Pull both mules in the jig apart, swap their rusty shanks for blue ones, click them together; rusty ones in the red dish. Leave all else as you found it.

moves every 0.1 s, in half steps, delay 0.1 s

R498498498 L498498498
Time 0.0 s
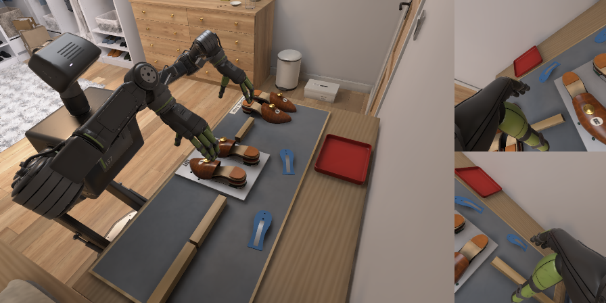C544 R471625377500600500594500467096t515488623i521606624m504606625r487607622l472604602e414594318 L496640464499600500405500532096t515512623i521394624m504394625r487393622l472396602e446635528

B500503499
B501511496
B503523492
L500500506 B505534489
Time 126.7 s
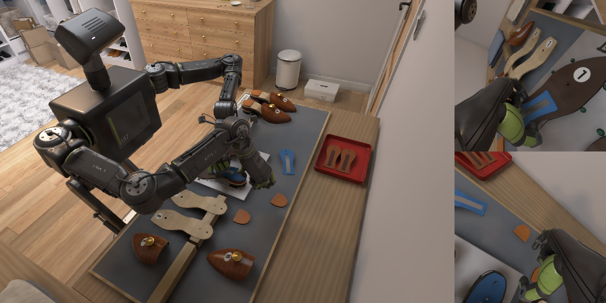C544 R511673385478597511587524456037t515511613i515583614m506544574r490540566l479539559e439633345 L485683408525596487546500589027t516482607i517424608m506457574r490460563l478461559e492631509

R496498496 L498494498t500501500i500499500r500500502
R489498485 L498478500r500500502l501500501
R482498469 L502458500500496500500r500500502
R471496447 L514450501500486500500
R465496434 L524454505498474502500
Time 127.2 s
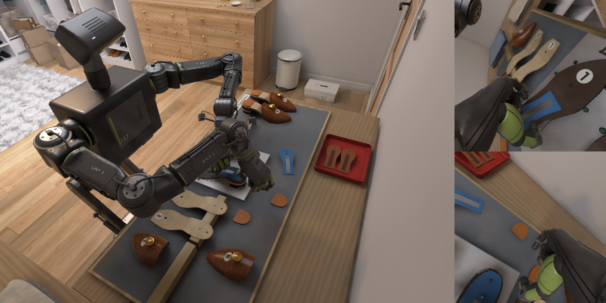C544 R509673380478597510587524456037t515511613i515583614m506544574r490540566l479539559e436634339 L486677409526596487544501590028t516483607i517423608m506457574r490460566l479461560e492628510

R469498441e466502454 L532468506498468504500
R478500459e476496469 L536486508498464504500
R489498479 L541496510498464502500
L537500510498464502500
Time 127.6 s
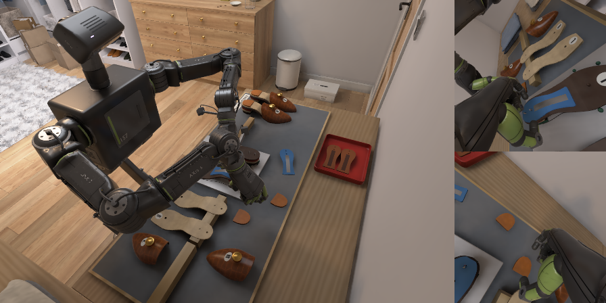C544 R503673369478597511587524456037t515511613i515583614m506544574r490540566l479539559e430634332 L494672410526596492520503598028t516483607i517423608m506457574r490460566l479461560e491626513

L537496510498464502500
L536496508498464504500
L536498508498464504500
L536498508498464502500
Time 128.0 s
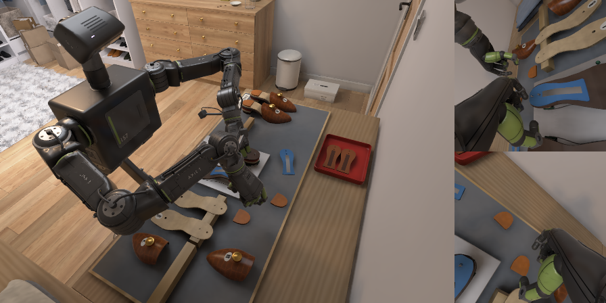C544 R503673369478597511587525456037t515511613i515583614m506544574r490540566l479539559e430634332 L502672413524597497493504600028t516483607i517423608m506457574r490460566l479461560e491626513

L538498508498464502500
L538498508498464502500
L536498508498466502500
L536498508498466504500
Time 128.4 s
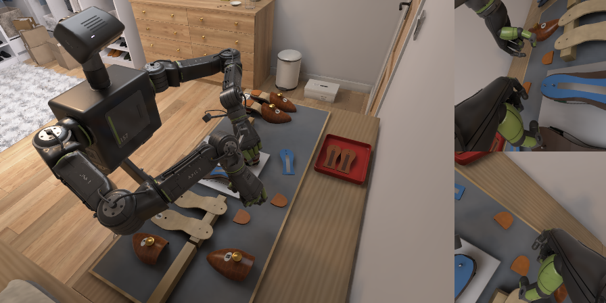C544 R503673369478597511587525456037t515511613i515583614m506544574r490540566l479539559e430634332 L511672415522598502466506594028t516483607i517423608m506457574r490460566l479461560e491627513

L536498508498464504500e505496488
L536496508498464502500e505494488
L536496508500464502500e507496484
L538498508500464502500
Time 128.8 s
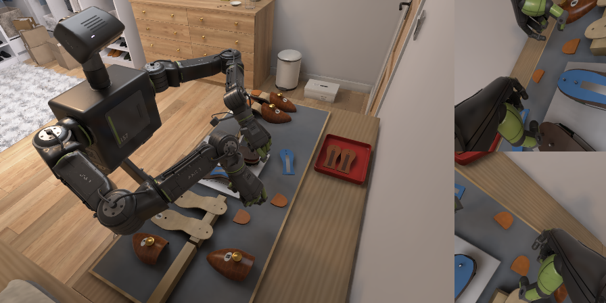C544 R503672369478597511587525456037t515511613i515583614m506544574r490540566l479539559e430633332 L519672417518598506443506582028t516483607i517423608m506457574r490460566l479461560e492626510

L538498508498464502500
L538498508498464502500
L537498510498464504500
L537498510498464504500
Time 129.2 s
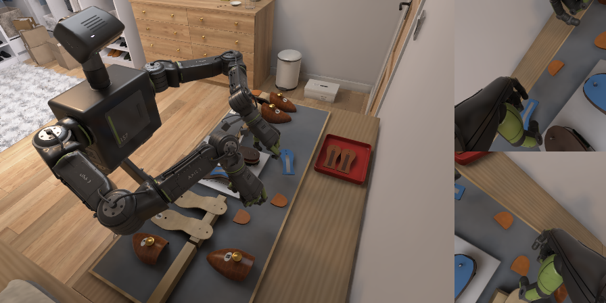C544 R503673369478597511587525456037t515511613i515583614m506544574r490540566l479539559e430633332 L528672419513599509423505563028t516483607i517423608m506457574r490460566l479461560e493627506

L539496510498464502500
L538496508498464502500
L536498508500466502500e509492474
L539502510500464502500
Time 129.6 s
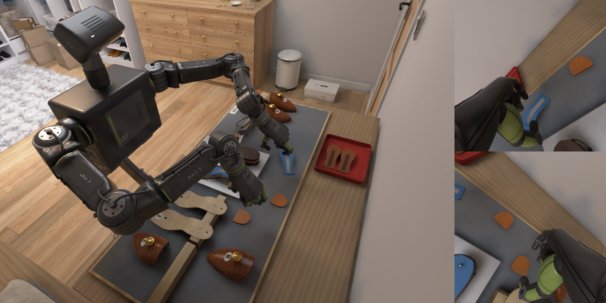C544 R503673369478597511587525456037t515511613i515583614m506544574r490540566l479539559e430634332 L536672422507599510408503540028t516483607i517423608m506457574r490460566l479461560e495627502

L539506510498464502500
L536516508498464502500
L534536508498468502500
L528556507498474502500
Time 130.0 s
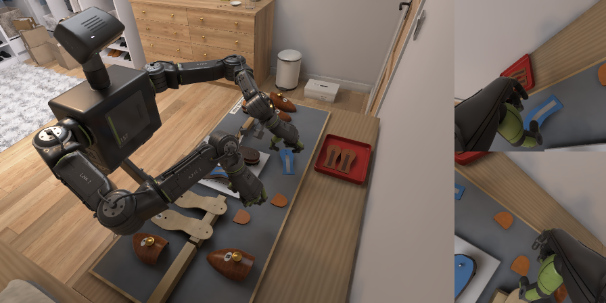C544 R503672369478597511587525456037t515511613i515583614m506544574r490540566l479539559e430634332 L544674424503599510402501517028t516483607i517423608m506457574r490460566l479461560e496627497

L514558505500484502500
L502546502
L498524500
L498506498
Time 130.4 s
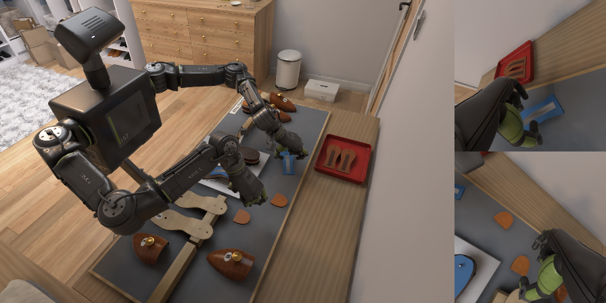C544 R503673369478597511587525456037t515511613i515583614m506544574r490540566l479539559e430634332 L548686425500599510400499504028t516483607i517423608m506457574r490460566l479461560e497633493

hold
L496498500
hold
hold
L496508500500500498500
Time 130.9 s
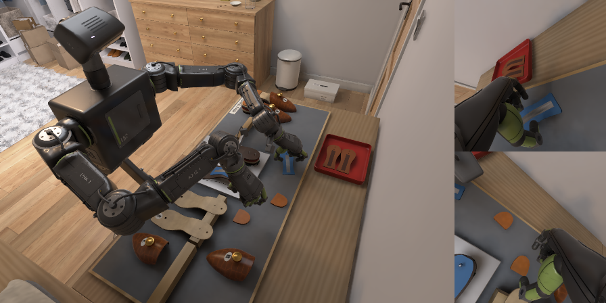C544 R503673369478597511587525456037t515511613i515583614m506544574r490540566l479539559e430634332 L548688425500599510400500505028t516483607i517423608m506457574r490460566l479461560e496633494

L492520502
L492524502e498504504
L496516500
L498508498
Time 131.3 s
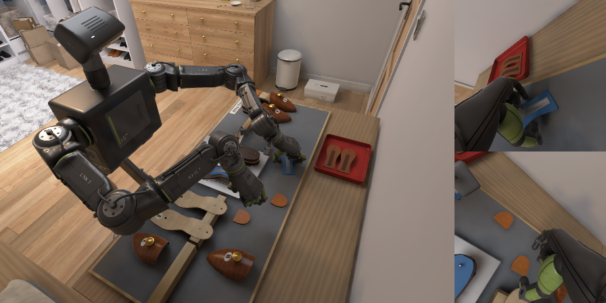C544 R503673369478597511587525456037t515511613i515583614m506544574r490540566l479539559e430634332 L547692425501599510400500505028t516483607i517423608m506457574r490460566l479461560e496635494

hold
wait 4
L496496500
hold
L498496500
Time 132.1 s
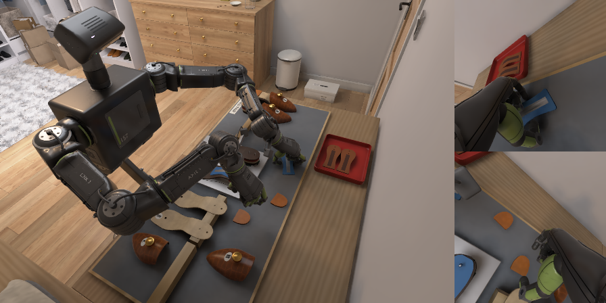C544 R503673369478597511587525456037t515511613i515583614m506544574r490540566l479539559e430634332 L547693425501599510400500505028t516483607i517423608m506457574r490460566l479461560e496635494

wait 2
Lt500495500i500505500
hold
Lt500495500i500505500
Lt500500499i500502499
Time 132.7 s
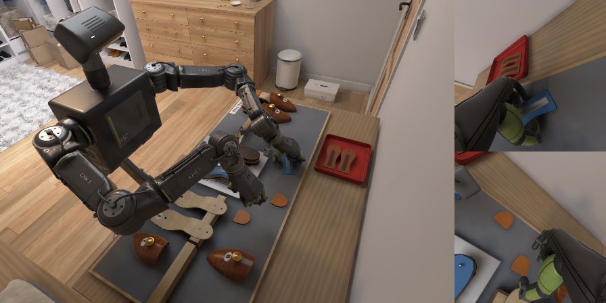C544 R503673369478597511587525456037t515511613i515583614m506544574r490540566l479539559e430634332 L547693425501599510400500505024t516480607i516427608m506457574r490460566l479461560e496635494

Lt500497499i501505498m500500498r500500498l500500498
Lt501492498i502509497m500500497r500500497
Lt501490498i502509497m500500497l501500497
Li502510497m500500497r500500497
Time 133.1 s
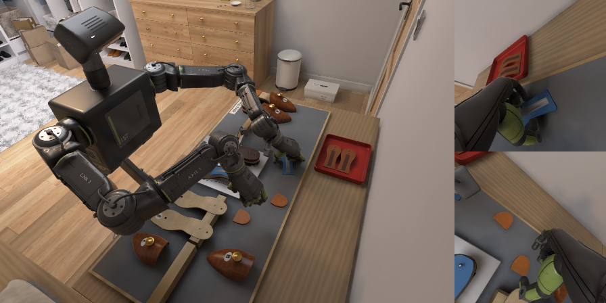C544 R503673369478597511587525456037t515511613i515583614m506544574r490540566l479539559e430634332 L547692425501599510400501505022t516479606i517429607m506456572r490460564l479461558e496635494

L498498500500502500500i501508498m500500497r500500497l501500497
Lt501494498i500505499m500500497
Lt501496499i500503500m500500497r500499498
Lm500500499l500499499
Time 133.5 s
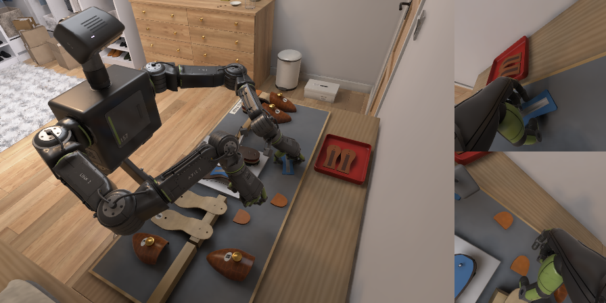C544 R503673369478597511587525456037t515511613i515583614m506544574r490540566l479539559e430634332 L547692425501599510400501505021t517479607i517429607m506456567r490459560l479461555e496635494

hold
L498500500
L498498500m500500501r500500501l500500501
L498496500
L498494500
L498482500
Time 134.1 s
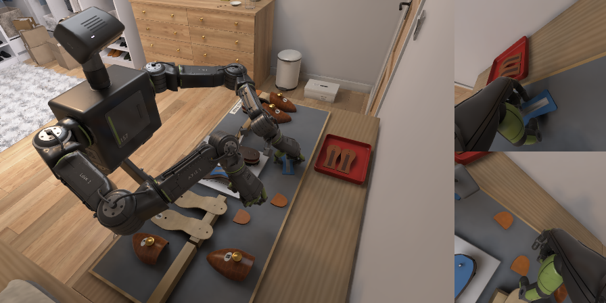C544 R503673369478597511587525456037t515511613i515583614m506544574r490540566l479539559e430634332 L547692425501599510400501506021t517479607i517429608m506456568r490459560l479460555e496635494

L498474500
L498478500t500497499m500500501
hold
hold
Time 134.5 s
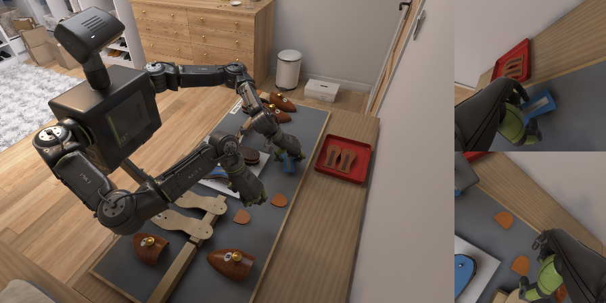C544 R503673369478597511587525456037t515511613i515583614m506544574r490540566l479539559e430634332 L547689425501599510400501505021t517478607i517429608m506456568r490459561l479460555e496633494

hold
L498478498
L496454498
L490432500500508498500
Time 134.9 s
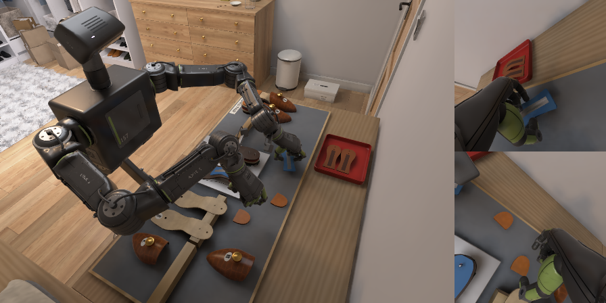C544 R503673369478597511587525456037t515511613i515583614m506544574r490540566l479539559e430634332 L547684425501600510400500505021t517478607i517429608m506456569r490459561l479460555e496632495

L484426503502516498500
L474440505502526496500
L468460506502532496500
L466478506502536496500e490486539
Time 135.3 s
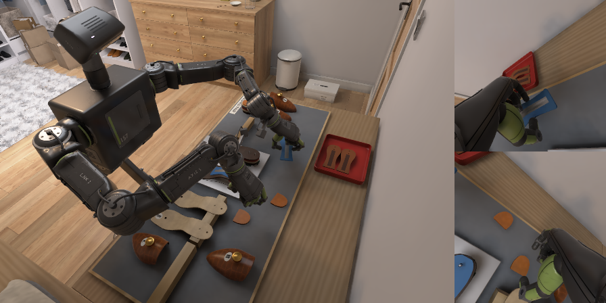C544 R503672369478597511587525456037t515511613i515583614m506544574r490540566l479539559e430634332 L543673426505599510402503520021t517478607i517429608m506456569r490459561l479460555e496628499

L466486504504536496500
L466492504504536496500
L466494504502536498500
L466496506502536498500
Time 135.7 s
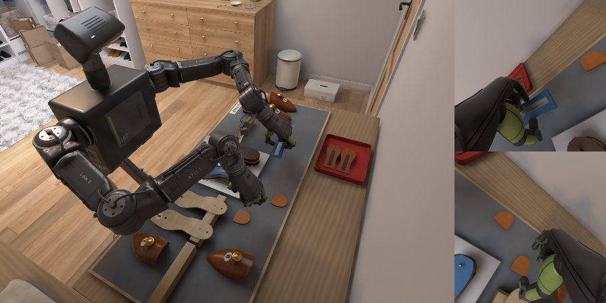C544 R503673369478597511587525456037t515511613i515583614m506544574r490540566l479539559e430634332 L536670427511599510413505548021t517478607i517429608m506456569r490459561l479460555e492626509

L468498508502536496500
L468498506502536496500
L466498506502534496500
L466498506502534496500
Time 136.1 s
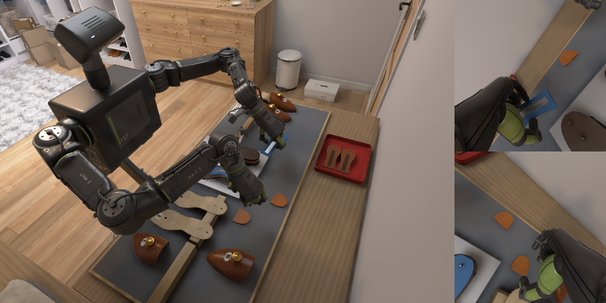C544 R503673369478597511587525456037t515511613i515583614m506544574r490540566l479539559e430634332 L530670429517598508429507570021t517478607i517429608m506456569r490459561l479460555e489626517

L466498506502536498500
L466496506502536496500
L466496506502536496500
L468498506504536496500
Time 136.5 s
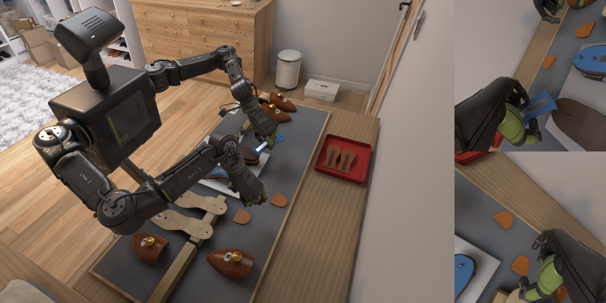C544 R503673369478597511587525456037t515511613i515583614m506544574r490540566l479539559e430634332 L524670430521598505447507585021t517478607i517429608m506456569r490459561l479460555e486627522

L468498508504536496500
L468498508502536496500
R498496500 L466498506502536496500
R498486502 L466498506502534496500e489494517
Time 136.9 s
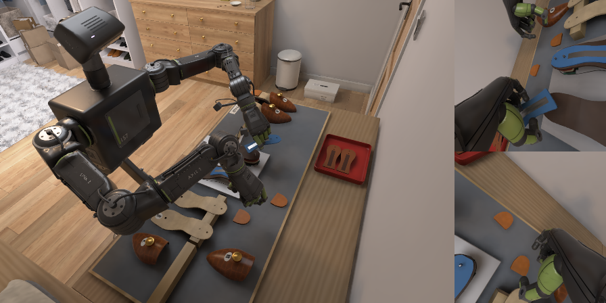C544 R503672369478597511586525456037t515511613i515583614m506544574r490540566l479539559e430634332 L517670431526597500476507597021t517478607i517429608m506456569r490459561l479460555e482627528

R502476508 L468498506502534498500e491492514
R514482531 L468496508504536496500
R525494557 L468498508504536496500
R534504576 L468498508502536496500
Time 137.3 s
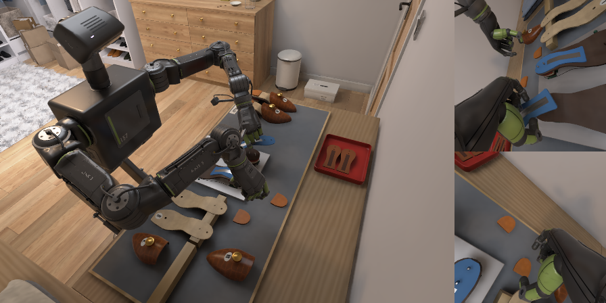C544 R507670376478597511587525456037t515511613i515583614m506544574r490540566l479539559e434632337 L510670432528596495502505600021t517478607i517429608m506456569r490459561l479460555e479626531

R540506588 L468500508502536496500
R543506592e542490586 L468500506504536496500
R543506592e538472590 L468502506504536496500
R540506590e535458592 L468510506502536496500
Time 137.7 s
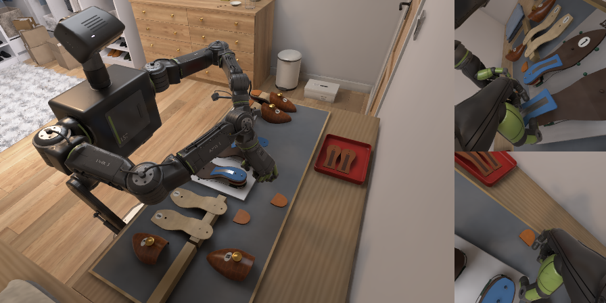C544 R516672395477597511586525456037t515511613i515583614m506544574r490540566l479539559e444629356 L504671434528595489529502596021t517478607i517429608m506456569r490459561l479460555e478626532

R540504586e527470599 L468520506502534498500
R531502569e519490591 L476530505502524498500
R520500549e509496570 L486534501502514498500
R509500522 L492524498
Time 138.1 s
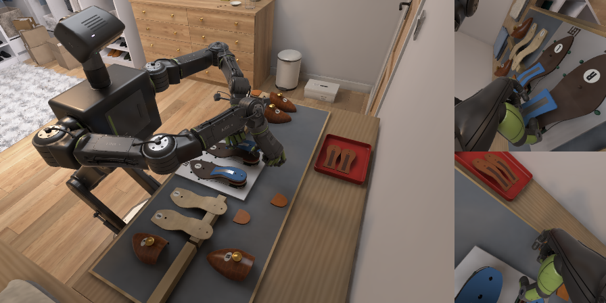C544 R524673411478597510586525456037t515511613i515583614m506544574r490540566l479539559e448625374 L499677435528595485546501589021t517478607i517429608m506456569r490459561l479460555e478628533

R500498506
hold
R496498498
L498498500
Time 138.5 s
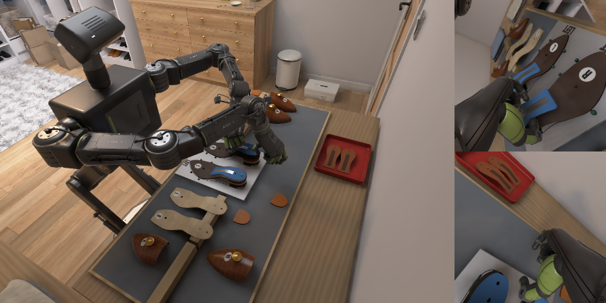C544 R524673411478597511587524456037t515511613i515583614m506544574r490540566l479539559e448625375 L499678435528595485547501588021t517478607i517429608m506456569r490459561l479460555e478628533

L498504500498502500500
L498508500496502500500
L496510500494502498500
L496508500494502498500
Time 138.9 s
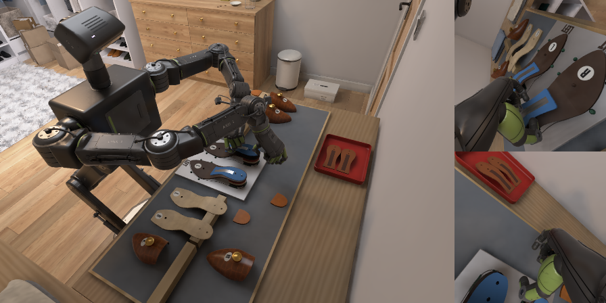C544 R525673411478597511587524456037t515511613i515583614m506544574r490540566l479539559e448625375 L499680435528594482548503588021t517478607i517429608m506456569r490459561l479460555e477629533

L496504500
hold
hold
L498502498
L498508498498500500500
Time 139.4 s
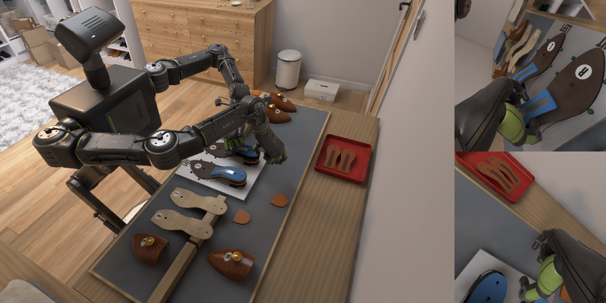C544 R525673411478597511587524456037t515511613i515583614m506544574r490540566l479539559e448625375 L499681435528594480548504587021t517478607i517429608m506456569r490459561l479460555e477630534

L498510500
L498508500
L498504498
Lt499497499i500505498
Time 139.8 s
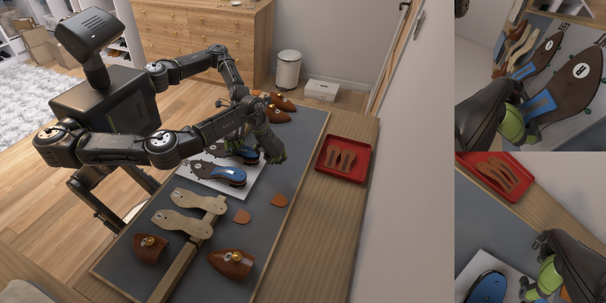C544 R524673411478597511587524456037t515511613i515583614m506544574r490540566l479539559e448625375 L499683435528594479548505587021t517478606i517428608m506456569r490459561l479460555e477630534

hold
hold
L498498498
hold
hold
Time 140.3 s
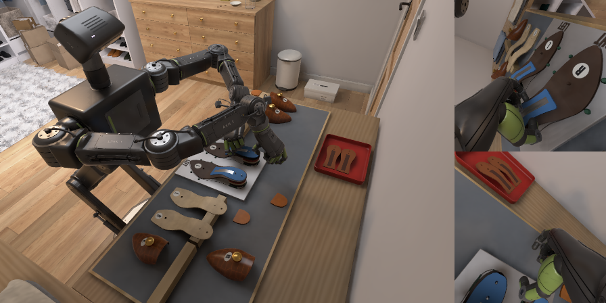C544 R524673411478597511587524456037t515511613i515583614m506544574r490540566l479539559e448625375 L499683435528594480548505587021t516478606i517429608m506456569r490459561l479460555e477630534

hold
hold
hold
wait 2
R494484496500498498500 Lt500498500i501504499
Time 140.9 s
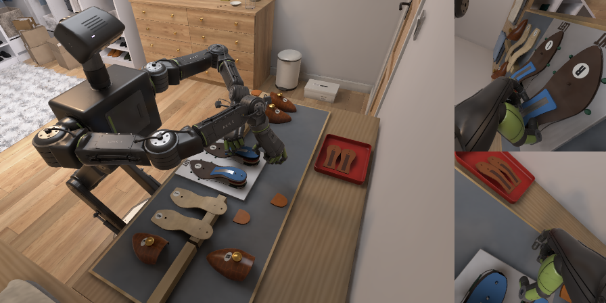C544 R524673411478597511587524456037t515511613i515583614m506544574r490540566l479539559e448625375 L499683435528594480548505587021t517478606i517429608m506456569r490459561l479460555e477630534

R488472491500494498500e497478478 Lt500499500i500501500
R473478477496482494500e493476446 Lt500501500i500499500
R456490464494472492500e484488415 L498496498t499504500i499496500
R444498459492466492500 L498480498t498504500
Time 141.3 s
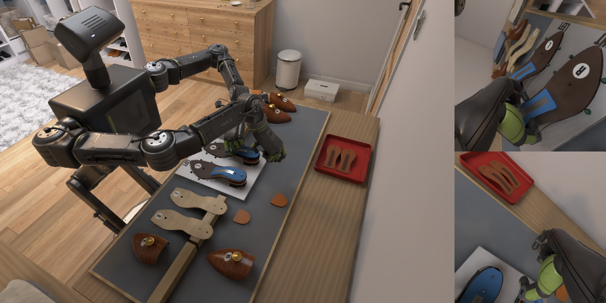C544 R521669408480598506591521464037t515511613i515583614m506544574r490540566l479539559e446621363 L499683435528594479548505587022t517478606i517427608m506456569r490459561l479460555e477630534

R442496457492464490500 L502462496500498500500t500503500
R442500459492464490500 L508452496502488504500m500500503r500500502l500500502
R444500459492464490500 L516452495502476508500m500500504r500501503
R444498459490464491500 L520464493502468510500m500500504r500501504
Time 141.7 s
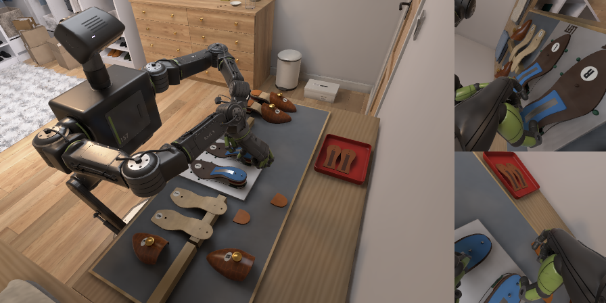C544 R511669400486599497598513485037t515511613i515583614m506544574r490540566l479539559e441621348 L500677434527594481545505589026t516482606i516425608m506456570r491459561l479460556e477629534

R444498459490464493500 L522478491504466510500r500500502l500500502
R444498457492464492500 L524488491504466508500r500500502
R444500457492466490500 L524492491504466508500
R442500457492466490500 L524494493504466510500l500501501
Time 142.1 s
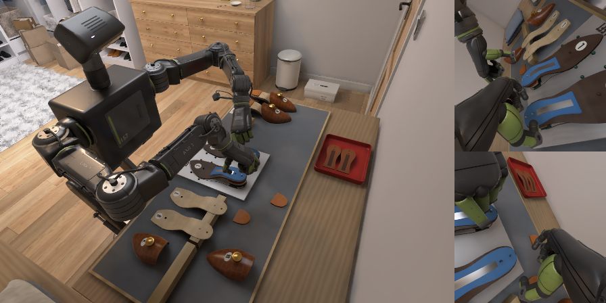C544 R498670389496599486599506514037t515511613i515583614m506544574r490540566l479539559e428623329 L506672433524597491518505598027t516482606i516424608m506457574r491460565l478460558e479627531

R442500459490464493500 L522496493504466510500
R444500459490464493500 L522498493504466510500
R444500457492466490500 L524498493504466508500e515492483
R444500455492466490500 L524498491504466508500e515490477
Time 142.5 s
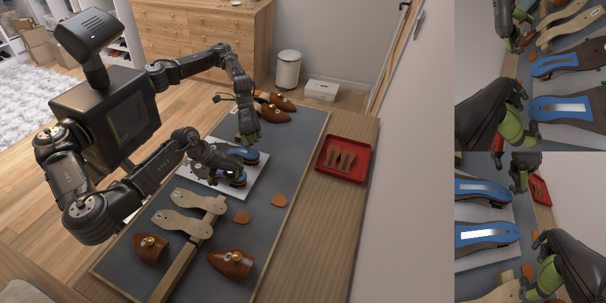C544 R486670380508597479592501540037t515511613i515583614m506544574r490540566l479539559e414624317 L511671432517599499492502600027t516482606i516424608m506456574r491460566l478461559e482626527

R444500455492464492500 L524498491504466510500e515490477
R444500457492464492500 L524498493504466510500
R444500457490466491500 L524498493504466510500
R442500455490466491500 L524496493504466508500
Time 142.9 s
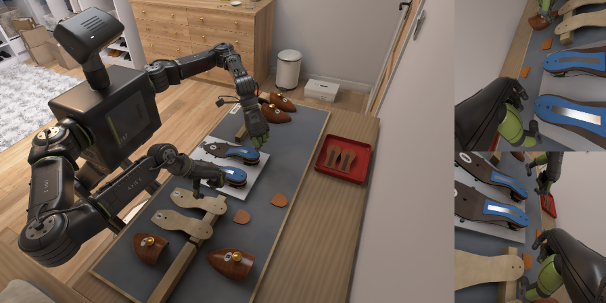C544 R475670371521595476578499562037t515511613i515583614m506544574r490540566l479539559e396625307 L516671430509599506467497595027t516482606i516424608m506456574r491460566l478461559e486624523

R442502455492464490500 L524496493504466508500
R444504455492464490500 L524498495504466510500
R446510457490466493500 L524498495504466510500
R448530459490468493500 L526498495504466508500
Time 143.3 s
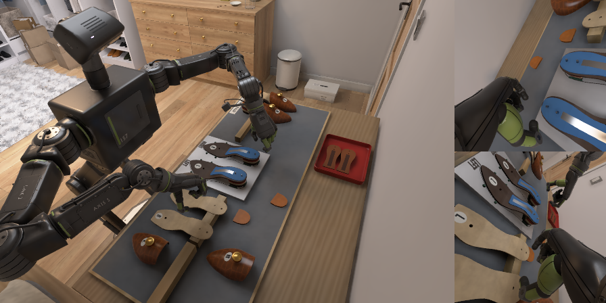C544 R463671361534591477559499580037t515511613i515583614m506544574r490540566l479539559e375626303 L521671429499599510445491583027t516482606i516424608m506456574r491460566l478461559e489624517

R454552464492470492500 L526498495504466508500
R471558477496480496500 L526498495504466510500
R490550491498492498500e488506501 L526498495504466510500
R498528498e500500500 L526500495504466510500
